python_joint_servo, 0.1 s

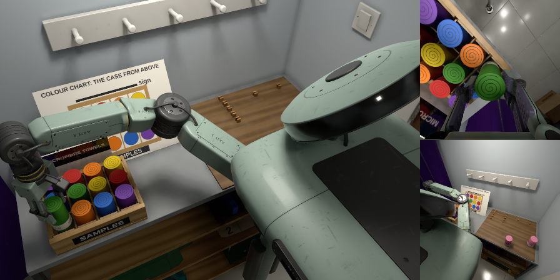R joints -29 112 -85 68 -71 103 -126, 472 537 941, -1 -1 -100, -72 69 0, 49. Torso joints 545. Base. Camera -128 406 1709, 60 -32 -73, -45 -89 2
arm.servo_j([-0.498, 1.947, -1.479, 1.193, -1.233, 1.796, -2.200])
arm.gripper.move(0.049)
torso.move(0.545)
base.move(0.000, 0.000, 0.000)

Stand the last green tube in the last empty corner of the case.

arm.servo_j([-0.480, 1.914, -1.495, 1.242, -1.250, 1.756, -2.182])
arm.gripper.move(0.041)
